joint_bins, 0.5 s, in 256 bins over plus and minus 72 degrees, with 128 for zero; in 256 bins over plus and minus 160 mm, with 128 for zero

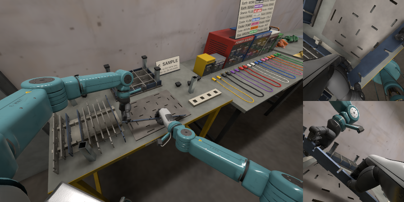R joints 52 8 -85 74 -25 -27 95, 522 139 77, 34 49 -80, 73 40 56, 0, tips 15 39 124, 19 53 125, 5 54 125. L joints 74 39 -86 67 93 -96 68, 424 261 96, -75 -42 -51, -30 -48 83, 24, tips 18 -21 106, 19 -74 108, 6 -45 62. Torso joints 396. Base. Head 20 44. Camera 118 28 607, 68 24 -70, 33 -94 0

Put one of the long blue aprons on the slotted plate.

128 128 128 128 128 128 128 0 128 128 128 128 128 128 128 128 128 128 128 128 128 128 128 128 100 126 135 134 125 121 134 128 129 136 128 128 128 128 128 128
